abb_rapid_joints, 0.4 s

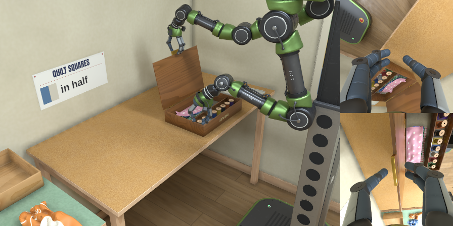R joints -17 59 53 -11 -75 -164, 792 -27 365, -3 0 -100, -100 0 3, 37, tips 0 -27 146, 12 26 147, -12 26 147. L joints 10 -26 136 -16 -62 -152, 388 300 183, 21 1 -98, 80 57 17, 27, tips 0 23 145, 12 -21 146, -12 -21 146. Torso joints 739. Base. Camera -409 1418 965, 58 -66 -48, -76 -64 -4
T_ROB_R: MoveAbsJ [-16.7,59.1,52.5,-10.8,-74.8,-163.7], vmax, fine, tool0;
T_ROB_R: g_MoveTo 36.6;
T_ROB_R: Set_thumb [0.0,-27.5,145.8];
T_ROB_R: Set_index [11.5,26.2,146.8];
T_ROB_R: Set_middle [-11.5,26.3,146.7];
T_ROB_L: MoveAbsJ [10.3,-25.8,136.0,-16.0,-62.1,-152.0], vmax, fine, tool0;
T_ROB_L: g_MoveTo 26.9;
T_ROB_L: Set_thumb [0.0,22.8,145.2];
T_ROB_L: Set_index [11.5,-21.1,146.4];
T_ROB_L: Set_middle [-11.5,-21.3,146.3];
Set_torso [739.1];
Set_base [0.0,0.0,0.0];

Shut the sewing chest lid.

T_ROB_R: g_MoveTo 20.9;
T_ROB_R: Set_thumb [0.0,-17.9,145.8];
T_ROB_R: Set_index [11.5,18.1,146.8];
T_ROB_R: Set_middle [-11.5,18.7,146.7];
T_ROB_L: g_MoveTo 27.4;
T_ROB_L: Set_thumb [0.0,23.1,144.7];
T_ROB_L: Set_index [11.5,-21.2,146.4];
T_ROB_L: Set_middle [-11.5,-21.4,146.3];
Set_base [-0.2,0.1,0.0];
